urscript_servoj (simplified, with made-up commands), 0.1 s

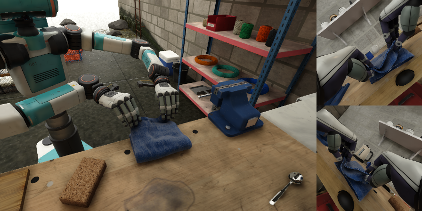R joints 85 27 -89 114 -5 -90 90, 634 -5 208, 71 -4 -71, 71 -4 71, 0, tips 15 38 122, 22 52 120, 3 51 124, -13 48 120, -28 49 106. L joints 80 48 -77 92 100 -11 -23, 690 80 192, 46 -49 -74, -51 54 -67, 2, tips 15 -37 123, 21 -57 121, 3 -51 124, -13 -48 120, -28 -50 106. Torso joints 274. Camera 915 -319 566, -43 69 -58, 84 55 2
right: servoj([1.4922, 0.4688, -1.5595, 1.9868, -0.0836, -1.5691, 1.5712])
right: rq_move(255)
right: set_thumb([0.015, 0.038, 0.122])
right: set_index([0.022, 0.052, 0.120])
right: set_middle([0.003, 0.051, 0.124])
right: set_ring([-0.013, 0.048, 0.120])
right: set_little([-0.028, 0.049, 0.106])
left: servoj([1.3998, 0.8408, -1.3483, 1.6023, 1.7495, -0.1964, -0.3974])
left: rq_move(250)
left: set_thumb([0.015, -0.037, 0.123])
left: set_index([0.021, -0.057, 0.121])
left: set_middle([0.003, -0.051, 0.124])
left: set_ring([-0.013, -0.048, 0.120])
left: set_little([-0.028, -0.050, 0.106])
set_torso([0.274])

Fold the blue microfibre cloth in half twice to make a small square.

right: servoj([1.4968, 0.4697, -1.5723, 1.9833, -0.0823, -1.5673, 1.5832])
right: set_thumb([0.021, 0.078, 0.097])
right: set_index([0.019, 0.031, 0.109])
right: set_middle([0.006, 0.037, 0.116])
left: servoj([1.3886, 0.8365, -1.3393, 1.5972, 1.7596, -0.1996, -0.4149])
left: rq_move(255)
left: set_thumb([0.015, -0.041, 0.122])
left: set_index([0.021, -0.059, 0.122])
left: set_middle([0.004, -0.048, 0.123])
left: set_ring([-0.013, -0.049, 0.120])
set_torso([0.276])
